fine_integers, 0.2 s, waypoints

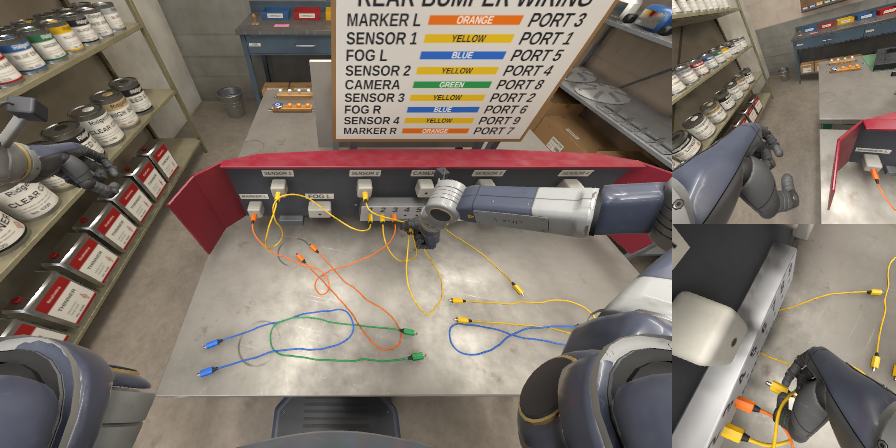R 517 -210 871, 36 53 -77, -4 -82 -57, 2, tips 17 34 107, 18 57 109, 7 45 63, -10 44 55, -23 42 51. L 473 446 1104, 19 -33 -93, -87 -50 0, 15, tips 18 -26 106, 17 -69 107, 6 -44 74, -10 -41 66, -22 -40 59. Base. Head 0 52. Camera 108 1 1438, 61 0 -79, 0 -100 0
51741,-21039,87097,-24995,1900,-4489,235,1701,3383,10650,1835,5717,10909,671,4520,6261,-1041,4387,5535,-2266,4244,5077,47290,44638,110370,25193,-14548,4917,1520,1762,-2585,10604,1730,-6859,10749,629,-4352,7430,-992,-4059,6614,-2159,-3955,5928,0,0,0,-18,9081

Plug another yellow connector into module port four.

53332,-21078,87052,-24948,1396,-4549,0,1865,4501,10062,2060,4520,10206,673,4518,6271,-1076,4335,5593,-2227,4238,5103,47303,44622,110371,25198,-14551,4911,1516,1756,-2580,10604,1718,-6926,10756,629,-4354,7441,-1003,-4066,6551,-2117,-3958,5910,-5,-7,-1,-47,9073
